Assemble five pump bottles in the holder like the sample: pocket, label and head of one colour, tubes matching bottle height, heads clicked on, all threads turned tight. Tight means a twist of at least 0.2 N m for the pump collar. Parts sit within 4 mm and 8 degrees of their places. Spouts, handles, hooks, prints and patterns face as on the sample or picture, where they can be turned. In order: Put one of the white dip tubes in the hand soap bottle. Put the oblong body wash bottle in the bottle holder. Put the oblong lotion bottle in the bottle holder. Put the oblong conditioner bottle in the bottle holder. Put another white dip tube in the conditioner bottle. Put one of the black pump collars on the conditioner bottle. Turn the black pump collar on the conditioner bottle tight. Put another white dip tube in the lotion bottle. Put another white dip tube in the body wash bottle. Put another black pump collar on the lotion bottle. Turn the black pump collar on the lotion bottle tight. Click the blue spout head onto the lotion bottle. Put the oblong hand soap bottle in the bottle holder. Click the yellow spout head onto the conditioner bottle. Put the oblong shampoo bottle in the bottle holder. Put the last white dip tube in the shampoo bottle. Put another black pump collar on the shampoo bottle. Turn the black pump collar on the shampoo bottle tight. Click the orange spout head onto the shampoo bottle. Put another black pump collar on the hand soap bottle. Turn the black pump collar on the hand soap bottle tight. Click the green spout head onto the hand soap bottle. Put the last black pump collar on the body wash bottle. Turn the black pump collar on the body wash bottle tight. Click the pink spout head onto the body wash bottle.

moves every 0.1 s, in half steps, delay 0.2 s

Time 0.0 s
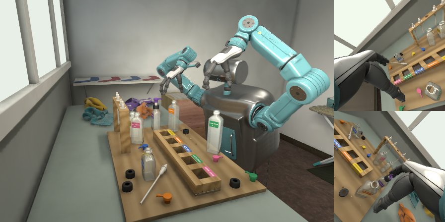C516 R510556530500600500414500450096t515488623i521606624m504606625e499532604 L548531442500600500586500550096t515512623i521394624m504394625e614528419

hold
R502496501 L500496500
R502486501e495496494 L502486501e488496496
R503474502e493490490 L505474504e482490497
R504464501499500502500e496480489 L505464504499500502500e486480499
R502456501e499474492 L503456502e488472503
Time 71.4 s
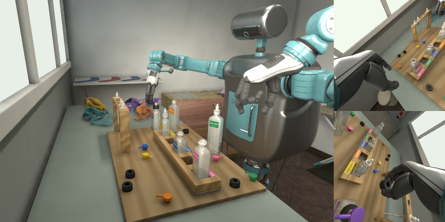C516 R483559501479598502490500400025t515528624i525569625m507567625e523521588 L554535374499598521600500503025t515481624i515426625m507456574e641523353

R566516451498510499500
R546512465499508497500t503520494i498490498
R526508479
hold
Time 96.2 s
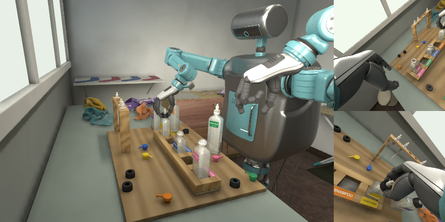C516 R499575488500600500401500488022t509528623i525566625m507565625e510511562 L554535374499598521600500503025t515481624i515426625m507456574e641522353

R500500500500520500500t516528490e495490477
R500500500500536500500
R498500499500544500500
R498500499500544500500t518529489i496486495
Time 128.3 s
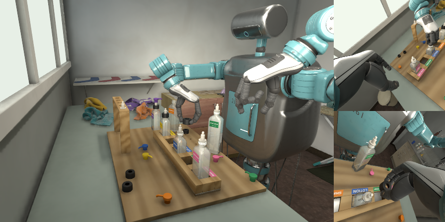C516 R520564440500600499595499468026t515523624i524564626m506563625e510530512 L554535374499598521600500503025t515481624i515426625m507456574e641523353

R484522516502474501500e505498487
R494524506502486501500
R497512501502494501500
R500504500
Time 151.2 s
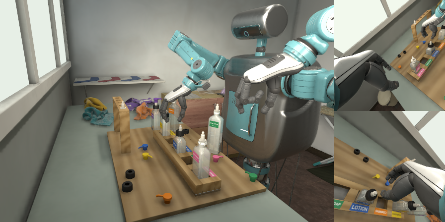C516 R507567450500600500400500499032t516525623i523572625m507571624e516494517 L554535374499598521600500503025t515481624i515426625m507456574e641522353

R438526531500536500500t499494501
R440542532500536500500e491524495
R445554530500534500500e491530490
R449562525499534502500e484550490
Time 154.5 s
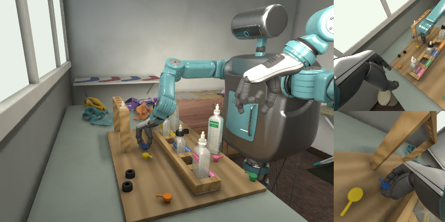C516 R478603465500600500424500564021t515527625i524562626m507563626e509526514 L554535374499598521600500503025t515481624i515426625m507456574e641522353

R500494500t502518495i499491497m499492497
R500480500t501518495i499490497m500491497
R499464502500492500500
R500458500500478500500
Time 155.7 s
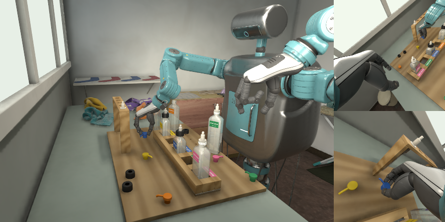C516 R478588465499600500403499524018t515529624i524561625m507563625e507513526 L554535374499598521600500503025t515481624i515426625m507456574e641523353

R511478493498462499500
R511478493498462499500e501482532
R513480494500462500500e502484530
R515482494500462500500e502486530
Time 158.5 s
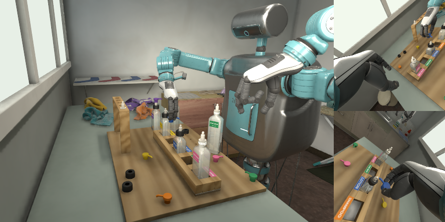C516 R507565450500600500517500401018t516529624i524561625m507563625e507511545 L554535374499598521600500503025t515481624i515426625m507456574e641522353

R523488489500460500500e497510472
R524486487500460500500
R521488488500466500500
R516492491500474500500
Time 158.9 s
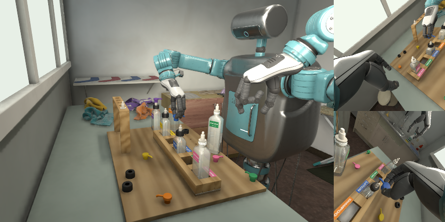C516 R512562447500600500544500410018t516529624i524561625m507563625e506513540 L554535374499598521600500503025t515481624i515426625m507456574e641523353

R510496495500482500500t501517495i498490497
R505498498
hold
hold
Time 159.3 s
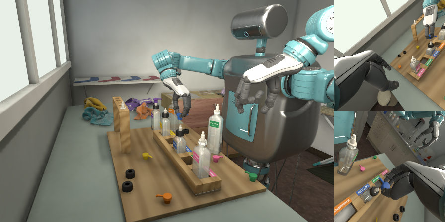C516 R515560446500600500559500419018t516529624i524561625m507563625e506515534 L554535374499598521600500503025t515481624i515426625m507456574e641523353

R501512503500502500500
R501524503
R501528503500504500500
R501524503
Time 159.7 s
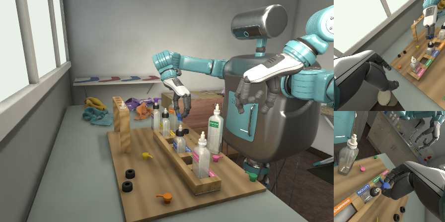C516 R515562446500600500558500419018t515529624i524561626m507563625e506516534 L554535374499598521600500503025t515481624i515426625m507456574e641523353

hold
R502504501
hold
hold
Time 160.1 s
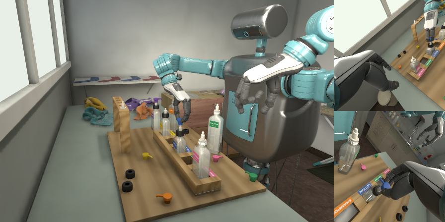C516 R515566446500600500557500418018t515529624i524561626m507563625e505518535 L554535374499598521600500503025t515481624i515426625m507456574e641523353

R500504500
R503508499
R503510499
R500512500
R500514500
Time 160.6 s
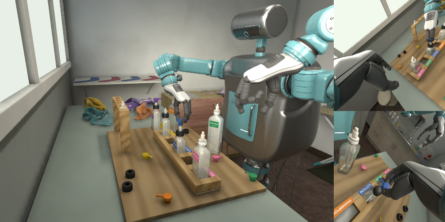C516 R516567446500600500557500418018t515529624i524561626m507563625e505518535 L554535374499598521600500503025t515481624i515426625m507456574e641523353

R500514500
R500512500
hold
hold
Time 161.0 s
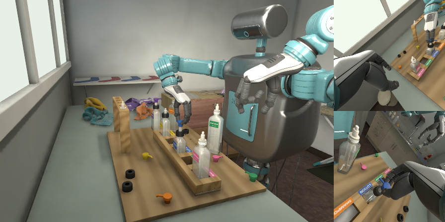C516 R516568446500600499557500418018t515529624i524561626m507563625e505519535 L554535374499598521600500503025t515481624i515426625m507456574e641523353

R499514502t503525491i497487495m499488494
R499518502t503528489i497485494m499486493
R497524501
R497528501t504529489m500487495e499506496
R497530501t503529489
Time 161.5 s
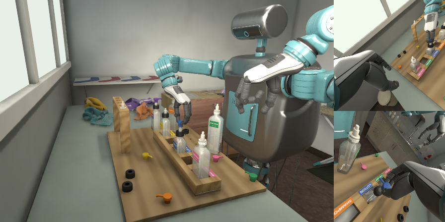C516 R516568446500600499557499418017t515529624i524561625m506562624e505520535 L554535374499598521600500503025t515481624i515426625m507456574e641523353

R499530502503500499500
hold
hold
R497516501
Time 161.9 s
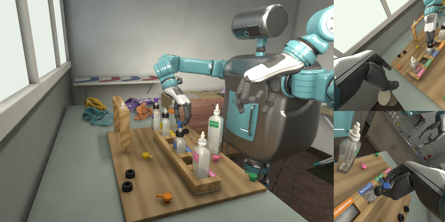C516 R516569446500600499557499418017t516529624i524560625m507562624e505520535 L554535374499598521600500503025t515481624i515426625m507456574e641522353

R497502501
R500496500
R500494500
hold
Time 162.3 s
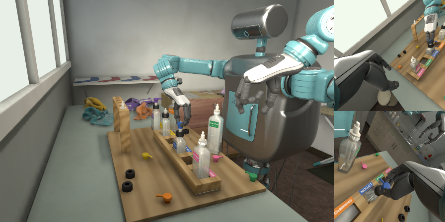C516 R516570446500600500557500418017t515529624i524560625m507562624e505520535 L554535374499598521600500503025t515481624i515426625m507456574e641523353

hold
hold
R500500500
hold
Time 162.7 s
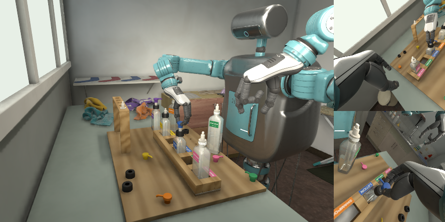C516 R516569446500600500557500418018t515529624i524560625m507562625e505519535 L554535374499598521600500503025t515481624i515426625m507456574e641522353

Rt501515496i499493498m499493498
Rt501500500i500499500m500499500
Rt500499500i500501500m500501500
Rt500499500i500502500m500502500
Rt500499500i500502500m500502500
Rt500498500i500503500m500503500
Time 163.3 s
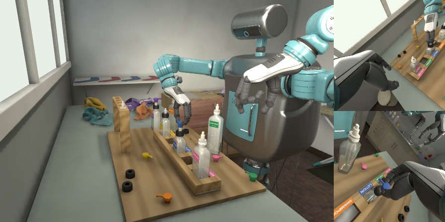C516 R516569446500600500557500418022t515526624i524562625m507564625e505519535 L554535374499598521600500503025t515481624i515426625m507456574e641522353

R500500500t500492500i500511500m500509500
Rm500510500
Rt500496500m500507500
hold
hold
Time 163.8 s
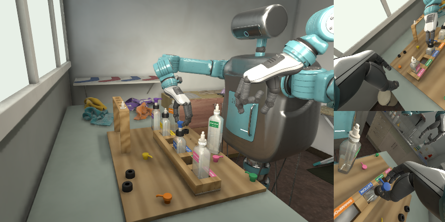C516 R516569446500600500557500418038t515520624i524572625m507573625e505519535 L554535374499598521600500503025t515481624i515426625m507456574e641522353

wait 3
R500494500
R500482500
R514470507
R543466517
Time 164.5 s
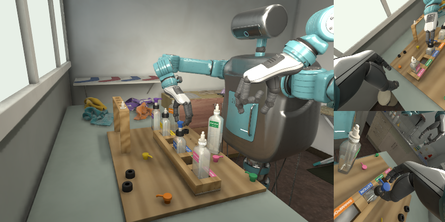C516 R516568446500600500557500418039t515520624i524573625m507574625e505519535 L554535374499598521600500503025t515481624i515426625m507456574e641522353

R567466527e505464529
R582468533e507462530
R589472535e508462532
R591472536e508462526
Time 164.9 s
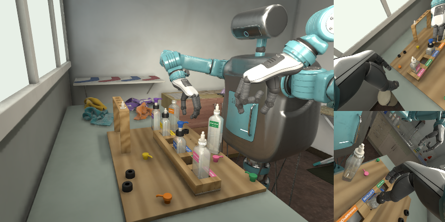C516 R526561450500600500557500418039t515520624i524573625m507574625e506514539 L554535374499598521600500503025t515481624i515426625m507456574e641522353

R589474537e510466520
R584476533e511464517
R569480528
R548488519
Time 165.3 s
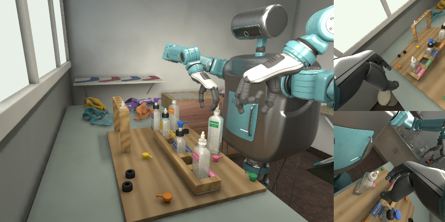C516 R544555458500600500557500418039t515520624i524573625m507574625e508506544 L554535374499598521600500503025t515481624i515426625m507456574e641522353

R526492509
hold
hold
hold
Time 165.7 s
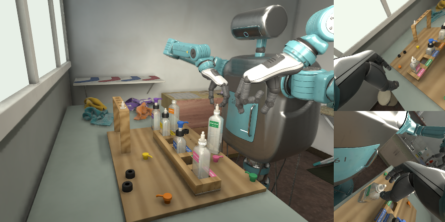C516 R553553461500600500557500418039t515520624i524573625m507574625e510501545 L554535374499598521600500503025t515481624i515426625m507456574e641523353

hold
R500512500
R500526500
R501540503
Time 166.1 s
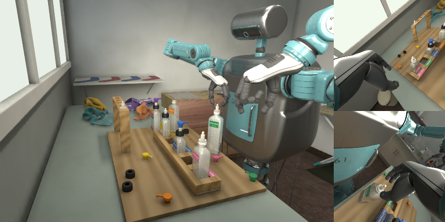C516 R553553461500600500557500418039t515520624i524573625m507574625e510501545 L554535374499598521600500503025t515481624i515426625m507456574e641523353

R501546503
R500540500
R500528500
hold
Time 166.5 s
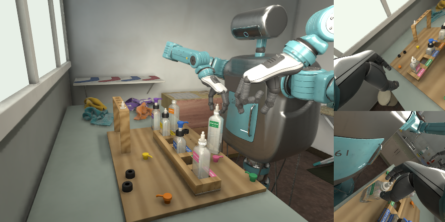C516 R553561461500600500557500418039t515520624i524573625m507574625e508504545 L554535374499598521600500503025t515481624i515426625m507456574e641523353

R500504500
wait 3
Rt500506500i499495500m499495500
hold
Ri500495500
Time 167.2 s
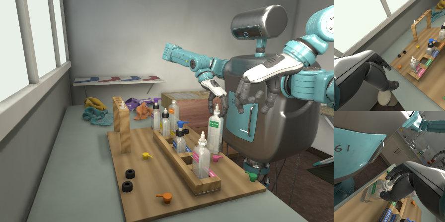C516 R553564461500600500557500418039t515520624i524573625m507574625e508506544 L554535374499598521600500503025t515481624i515426625m507456574e641523353

Rt500505500i500495500m500495500
Rt500504500i500495500
Rt500504500i500495500m500495500
Rt500504500i500495500m500495500
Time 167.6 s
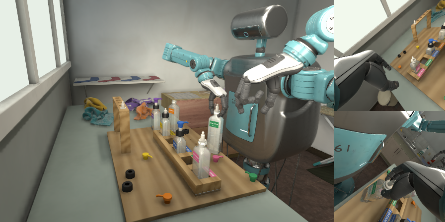C516 R553564461500600500557500418027t515526624i524568625m506569625e508506544 L554535374499598521600500503025t515481624i515426625m507456574e641523353

Rt500499500i500500499m500495500
Rm500495500
Rt500506498i499496499m500499499
Rt501516496i499492499m500497498
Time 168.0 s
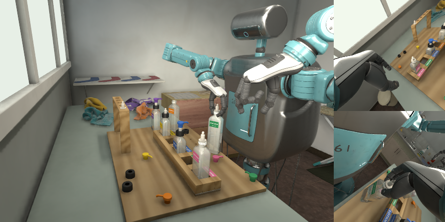C516 R553564461500600500557500418021t515528625i524564626m506563625e508506544 L554535374499598521600500503025t515481624i515426625m507456574e641523353

Rt501515496
R500494500t501515496i499492498m500495498
R500482500t501515496m500494498e506482502
R493464491500504500500i499491497m500494497e506478500
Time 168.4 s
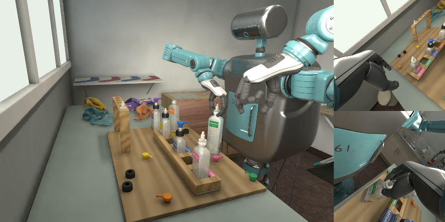C516 R553564461500600500557500418019t515530624i524564626m506563625e508506544 L554535374499598521600500503025t515481624i515426625m507456574e641523353

R481446476499510502500e509472493
R469434462500518500500t502515495i498491497m499493497e512466485
R459430452500524500500t502516495
R454432444500526500500i498491497
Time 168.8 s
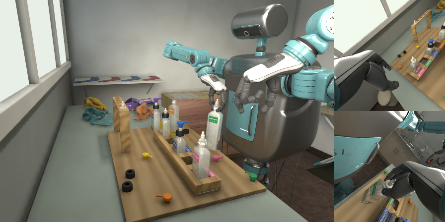C516 R552557459500600500554500416018t515530624i525563625m507562625e509502544 L554535374499598521600500503025t515481624i515426625m507456574e641522353

R449436440500528500500t502517495
R445450434500528500500t502518495i498489497
R440466428499530502500t502520494m500492497
R437488425499530502500i498488496e514482448
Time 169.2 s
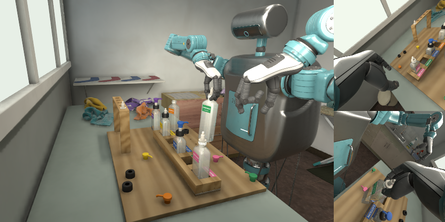C516 R542543448500600500538500407018t515530624i524563625m506562625e512495538 L554535374499598521600500503025t515481624i515426625m507456574e641522353

R437510425499530502500
R443532434497530501500
R453552446497528501500
R468554465499524502500
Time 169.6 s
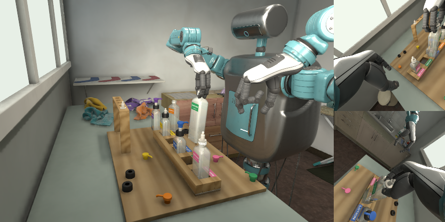C516 R530539433500600501517501401018t515530624i524563626m506562625e514492527 L554535374499598521600500503025t515481624i515426625m507456574e641522353

R484540484500516500500
R497522497
R500512500499502502500
R500508500499502502500
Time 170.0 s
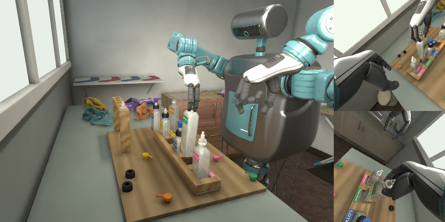C516 R522548425500600501500501400018t515530624i524563625m506562625e515495520 L554535374499598521600500503025t515481624i515426625m507456574e641522353

R500506500
R500504500
Re504492499
hold
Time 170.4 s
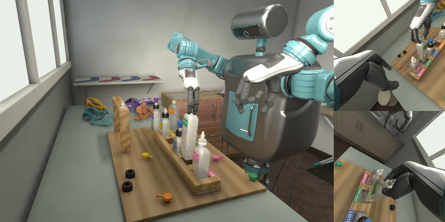C516 R522551425500600500499500400018t515530624i524563625m506562625e515495520 L554535374499598521600500503025t515481624i515426625m507456574e641522353

hold
hold
R497506501498498493500
R497510503497496490500
